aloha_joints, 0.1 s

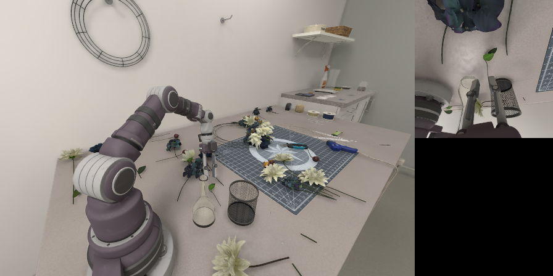R joints -42 56 -8 69 22 72 -77, 258 122 81, -10 -37 -93, 99 4 -12, 19. Camera 43 -259 419, 42 80 -43, 88 -47 0
[-0.740, 0.976, -0.146, 1.207, 0.382, 1.248, -1.341, 0.21]

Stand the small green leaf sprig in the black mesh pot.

[-0.880, 1.161, -0.263, 1.100, 0.456, 1.249, -1.282, 0.21]
